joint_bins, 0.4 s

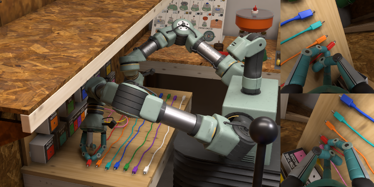R joints 122 22 -125 94 -123 121 101, 530 -258 25, 7 -58 -81, -10 80 -59, 15, tips 0 28 100, 9 4 145, -8 4 143. L joints 120 23 -125 88 -124 128 103, 522 281 20, -8 58 -81, -10 81 58, 14, tips 0 -28 100, 7 -4 143, -7 -4 143. Torso joints 46. Base. Camera -33 1433 846, 28 -86 -42, -95 -30 -1

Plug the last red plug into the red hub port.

144 119 157 172 135 124 131 0 128 128 127 124 126 126 133 125 125 143 139 134 154 125 105 93 0 128 128 128 128 128 128 128 128 128 128 128 128 128
